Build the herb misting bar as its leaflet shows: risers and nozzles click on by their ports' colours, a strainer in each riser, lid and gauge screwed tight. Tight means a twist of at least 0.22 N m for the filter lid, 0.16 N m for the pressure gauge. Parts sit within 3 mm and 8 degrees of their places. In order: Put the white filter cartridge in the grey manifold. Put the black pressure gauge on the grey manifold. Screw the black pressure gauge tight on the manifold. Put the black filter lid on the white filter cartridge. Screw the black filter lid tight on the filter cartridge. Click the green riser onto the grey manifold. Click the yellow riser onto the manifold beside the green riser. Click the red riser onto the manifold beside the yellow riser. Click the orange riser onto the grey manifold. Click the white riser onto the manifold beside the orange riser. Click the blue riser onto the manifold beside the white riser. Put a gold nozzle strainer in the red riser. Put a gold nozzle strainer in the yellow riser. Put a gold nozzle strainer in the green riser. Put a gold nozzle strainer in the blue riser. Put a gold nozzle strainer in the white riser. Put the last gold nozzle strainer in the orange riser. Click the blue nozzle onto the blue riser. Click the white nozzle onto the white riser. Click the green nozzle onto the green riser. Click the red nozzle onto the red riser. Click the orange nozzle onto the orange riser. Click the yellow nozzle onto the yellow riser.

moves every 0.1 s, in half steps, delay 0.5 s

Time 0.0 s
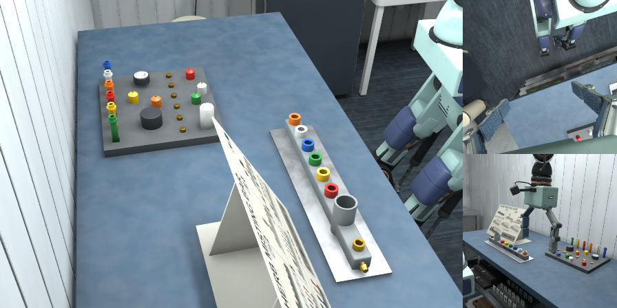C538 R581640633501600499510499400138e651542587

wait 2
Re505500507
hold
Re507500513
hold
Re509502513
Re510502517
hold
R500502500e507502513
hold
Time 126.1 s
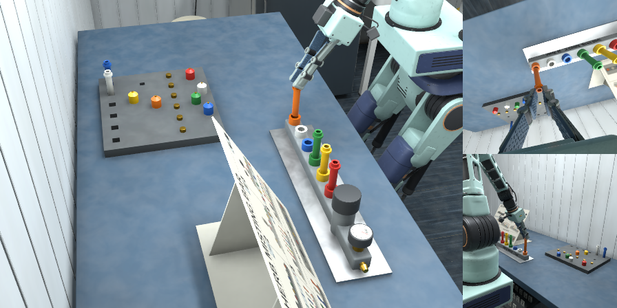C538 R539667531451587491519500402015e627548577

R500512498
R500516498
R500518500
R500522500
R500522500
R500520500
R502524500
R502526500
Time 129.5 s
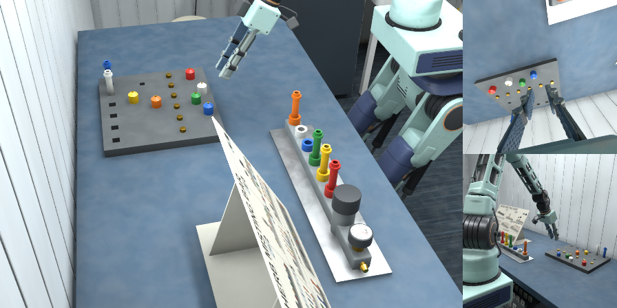C538 R487669549452587490520500402030e591554578

R381506546
R383506544
R386508543500500500500
R397510537
R410514531
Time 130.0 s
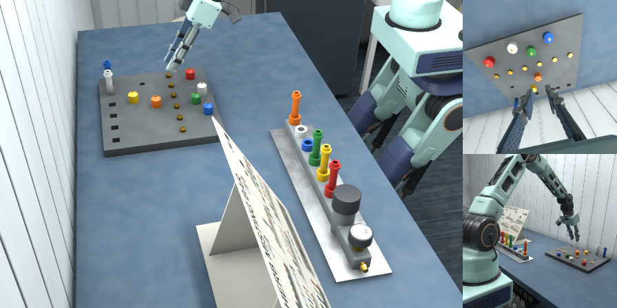C538 R458671560452587489520499402030e567567582

R440518517
R465522503
R485516495
R496506497502500502500
hold
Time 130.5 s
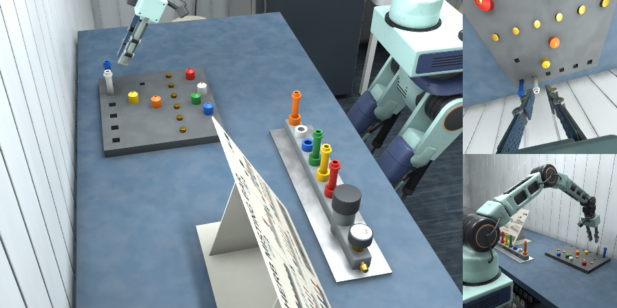C538 R429674571453588489520498402030e547589589

hold
R492512498
R486522497
R486526497
R490518498
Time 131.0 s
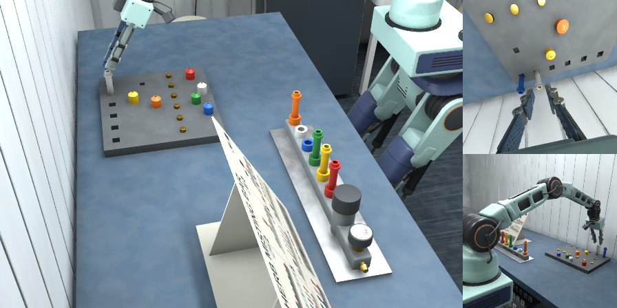C538 R424677571452587489520499402030e543596590

R494510499
hold
hold
R500498500500500500470
hold
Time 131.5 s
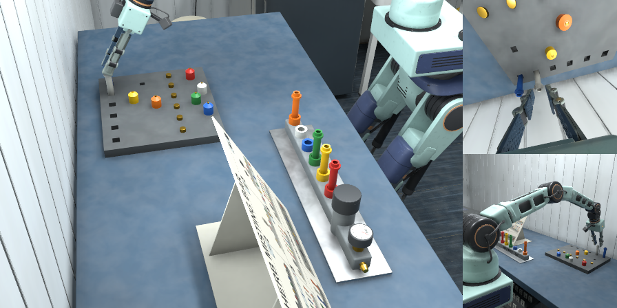C538 R422682571452587490520499402030e541602590

hold
hold
hold
hold
hold
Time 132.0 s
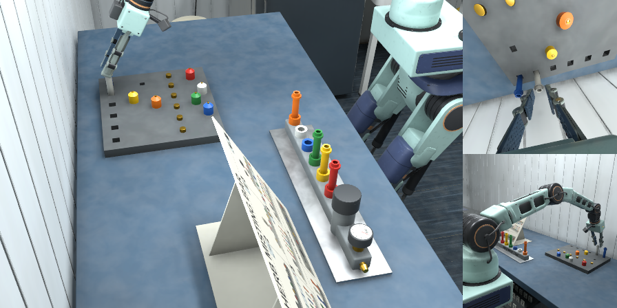C538 R421682571452587490520499402016e540602590

hold
R502478500
R506456499
R536444491
R573450482
R601454473
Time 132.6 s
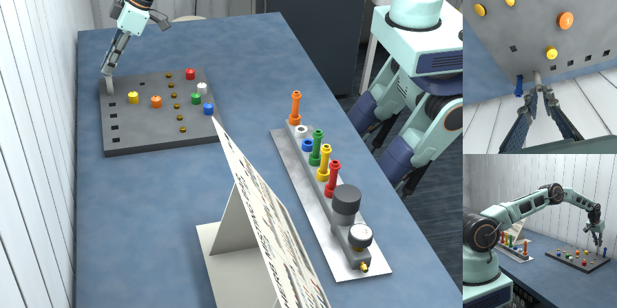C538 R421682571452587490520499402015e540602590

R614462471
R618472468
R619474464
R620478458
R619484456
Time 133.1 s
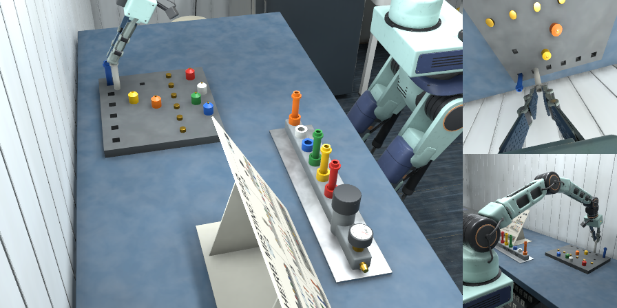C538 R432670568451587489520499402015e553581587

R618490450500502498500
R615494445
R612498440
R612500438
R612500438
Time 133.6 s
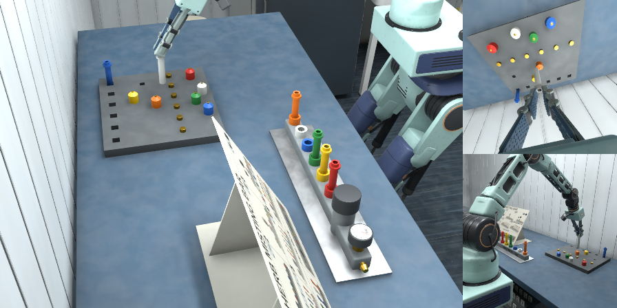C538 R468661557451587489521500402015e578559583

R614500439e576484484
R612500438e574488488
R612500436500500498500e568490495
R612500436e564494498
R610502438e557496499
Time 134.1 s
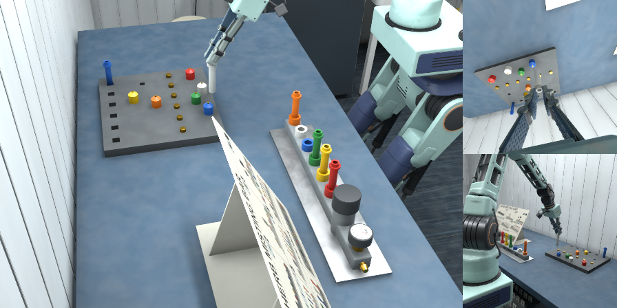C538 R496660543451587490520500402015e600551579

R598512446e549500491
R578522458
R546530474
R518532489
R503522496
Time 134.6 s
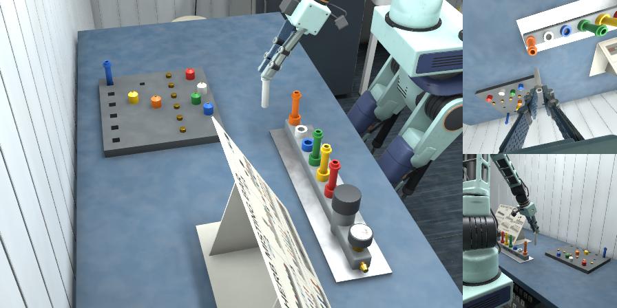C538 R530660524451587491520500402015e619548578

hold
hold
hold
R502506500
R502514498
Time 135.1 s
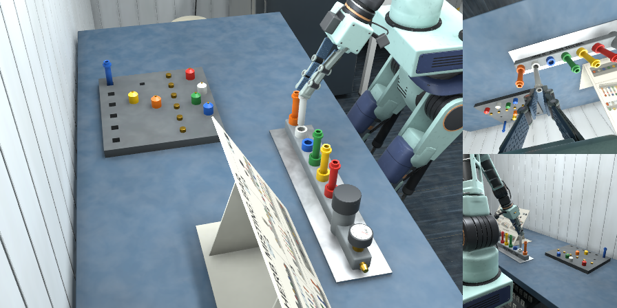C538 R541666518451587491519501402015e625550572

R500518498
R500518500
R500520500
R500522500
R500524500
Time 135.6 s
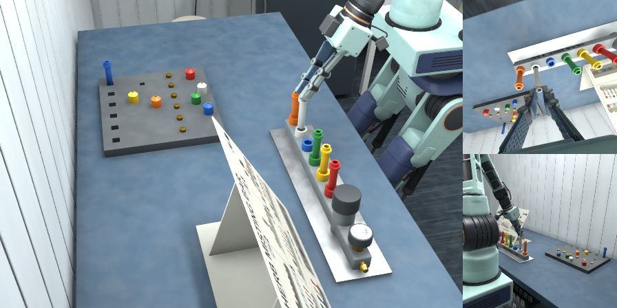C538 R541668518451587491520500402015e624551571

R500524500
R500524498
hold
hold
R500512500
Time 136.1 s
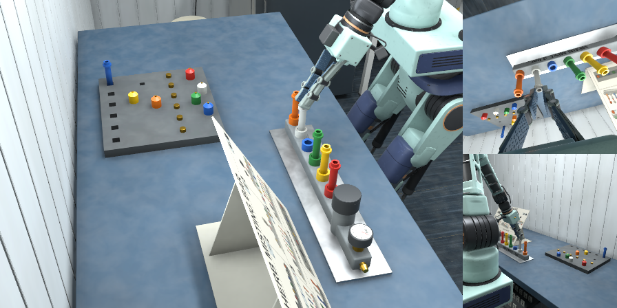C538 R541672518451587490520500402015e625552568

R500500500
R500498500
R500498500500500498512
hold
hold
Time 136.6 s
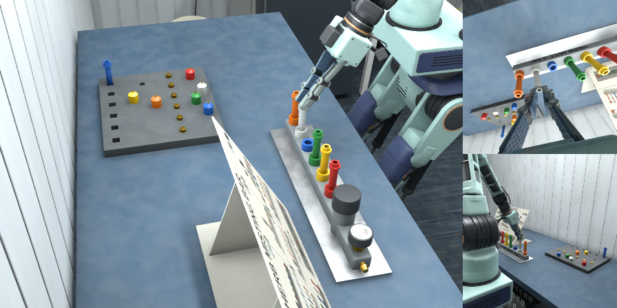C538 R541672518451586490519500402015e625553568

hold
hold
hold
R493480503
R482464511500500500503
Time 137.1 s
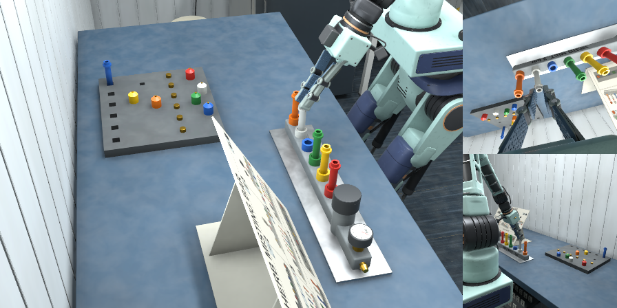C538 R541672518452587491520500402027e624552569

R451472529
R420488545
R399500558
R392504560
R390504564500500502500
R390506564
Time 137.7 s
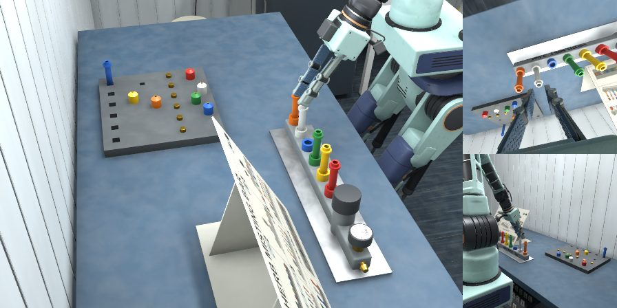C538 R536667521452587490520500402030e621550573

R390506564
R390504564
R389506566
R389506566
R391506566
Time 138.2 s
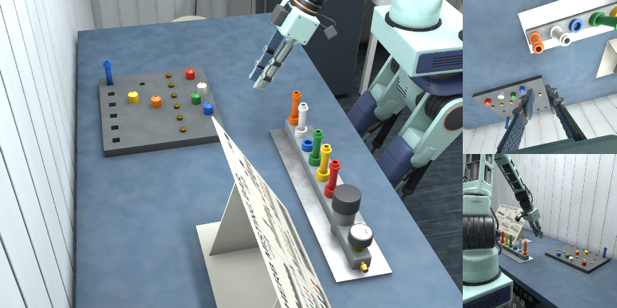C538 R510668535452587490520500402030e602551575

R392504564
R390504564
R392506564
R392508564
R392506562
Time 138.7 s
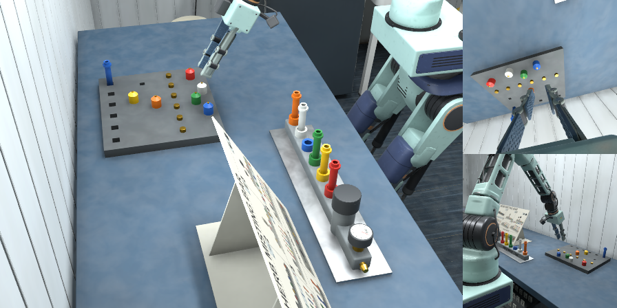C538 R480670552452587490520500402030e580558583

R392506562
R395506559500498502500
R404508552
R418512543
R445518522
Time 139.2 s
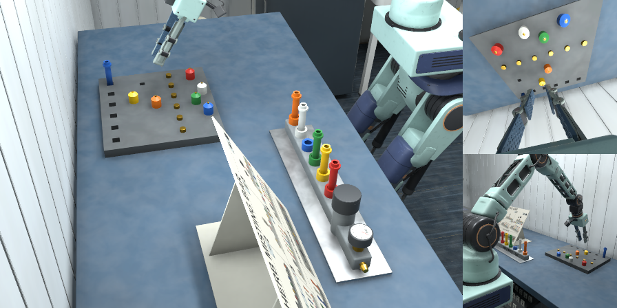C538 R447671572453587490520499402030e558572593

R469522504
R486514497
hold
hold
hold
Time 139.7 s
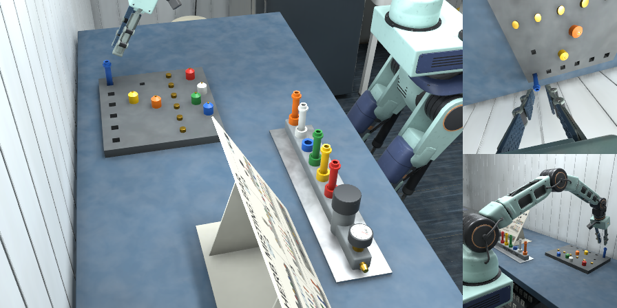C538 R424675584453588489520498402030e542593600

hold
hold
R492512498
R486524497
R486526497
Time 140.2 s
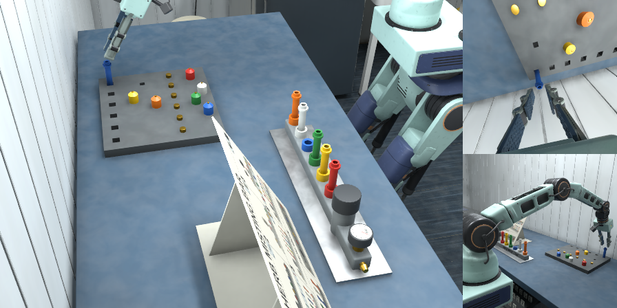C538 R422677584452587489520499402030e541596600

R490518498
R494508499
hold
R500500500
R500500500500500500470
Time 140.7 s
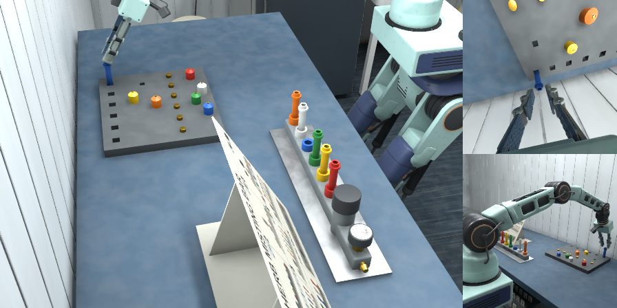C538 R420680584452587489520499402030e539601600

hold
hold
hold
hold
hold
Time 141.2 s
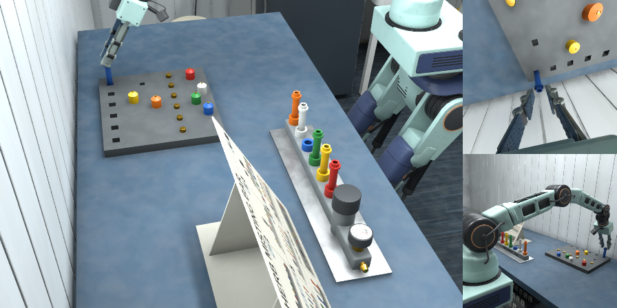C538 R419681584452587489520499402023e538603600

hold
hold
R500478500
R505456497
R530444481
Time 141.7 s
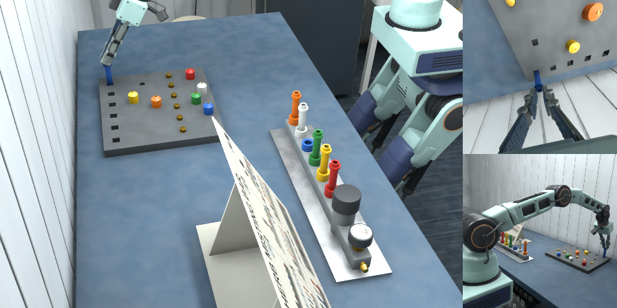C538 R419682584452587489520499402015e538603600

R560450463
R586464448
R602482438
R607494433
R609496432
R609496434
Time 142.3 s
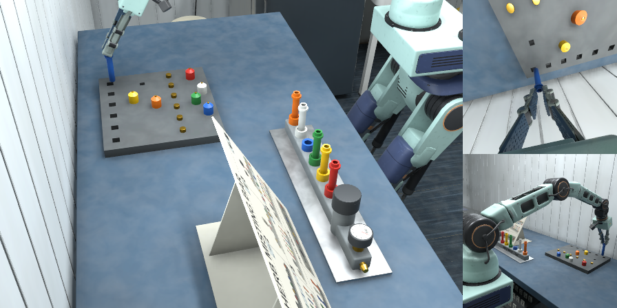C538 R428670578451587489520499402015e544590597

R609496434500502498500
R609496432
R610496430
R609494432
R609494432
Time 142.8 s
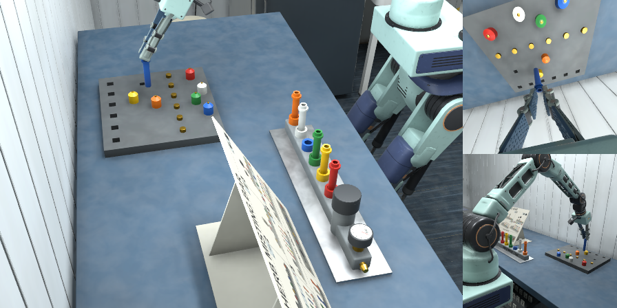C538 R457668560451587489520499402015e565567588

R608494429
R608494429
R607494431
R609494432
R607494431
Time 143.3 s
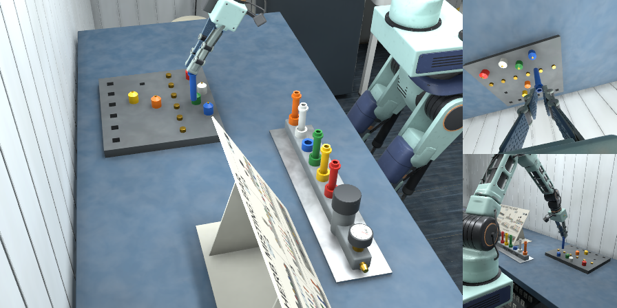C538 R484666543451587490520499402015e586556578

R608494429500500498500
R610496430
R607494431
R596496437e554504486
R581502449
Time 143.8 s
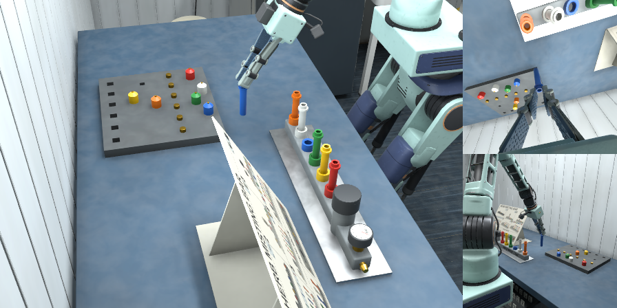C538 R514664524451587490520500402015e607552572

R551518467
R521526486
R503520496
hold
hold
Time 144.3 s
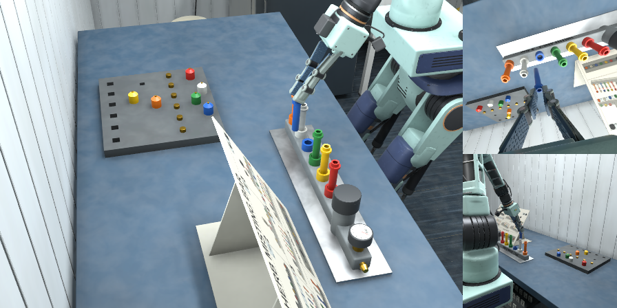C538 R541663507451587491519500402015e622552569

hold
R502506498
R502514498
R502518500
R500520500
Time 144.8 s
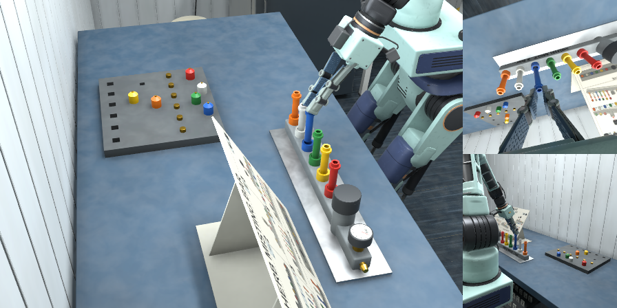C538 R544667505451587491520500402015e623553566

R500522500
R500522500
R500522500
R500524498
R500526498
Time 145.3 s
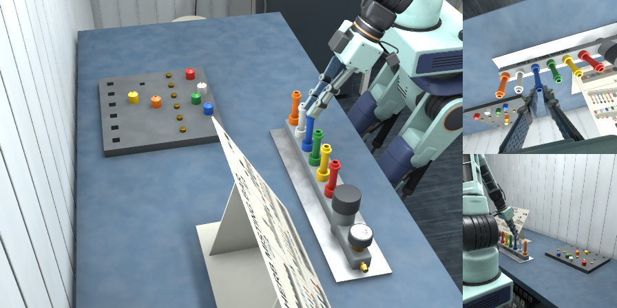C538 R544670505451587491520500402015e624555564

hold
hold
R500512500
R500500500
R500498500
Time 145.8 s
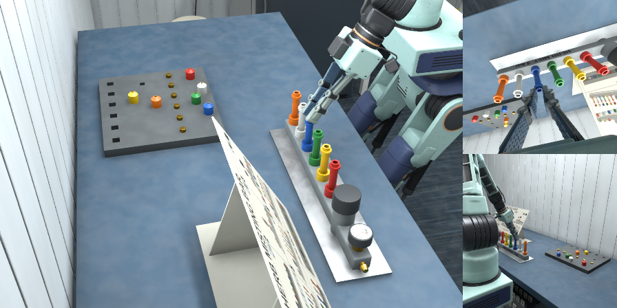C538 R544672505450586490519500402015e624556562

R500498498500500498512
R500498498
hold
hold
hold
hold
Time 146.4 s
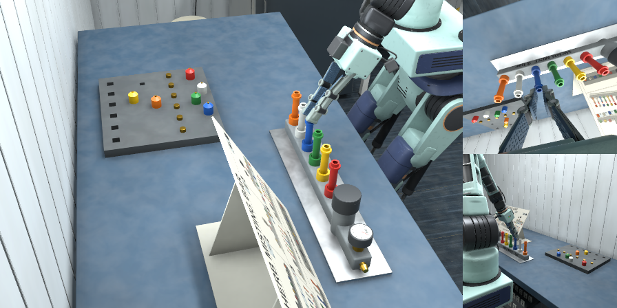C538 R544672505452587490519500402018e623556563

R493482503
R480468508500500498500
R451482519502500492500
R424508526504500489500
R407522529505500487500
R406526531503500484500
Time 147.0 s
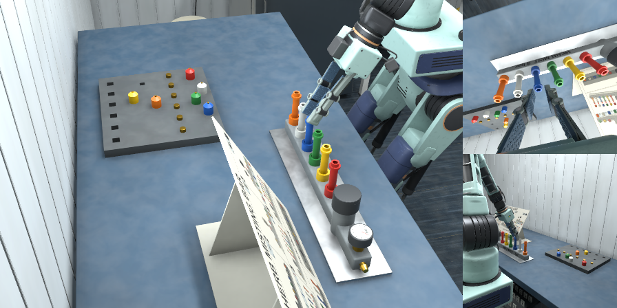C538 R543670505452587490520500402027e623555564

R406528532501500484500
R406528532501498484500
R406528532503498484500
R406528532503500486500
R404530532503500486500
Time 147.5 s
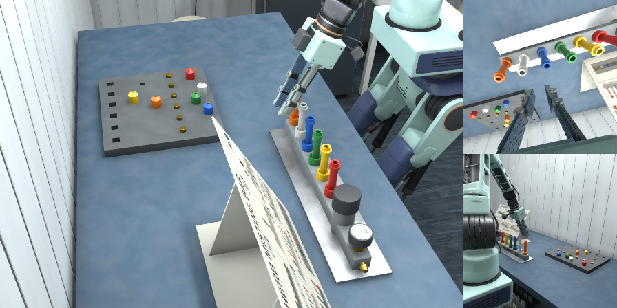C538 R521673513463593494519501402027e605557564

R404528532503498486500
R406528532503498484500
R408528531503500486500
R413530528502500488500
R426532522500500490500
